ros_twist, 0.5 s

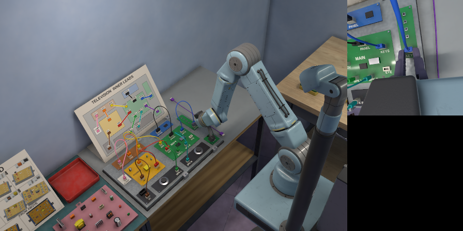R 569 17 62, 68 1 -73, 0 -100 -1, 15. Base. Camera -267 877 1343, 53 -46 -71, -71 -70 -7

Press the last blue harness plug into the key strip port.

twist: {linear: {x: 0.000, y: -0.001, z: -0.012}, angular: {x: 0.00, y: 0.00, z: 0.00}}
gripper: {position: 0.000}
cmd_vel: {linear: {x: 0.000, y: 0.000}, angular: {z: 0.000}}
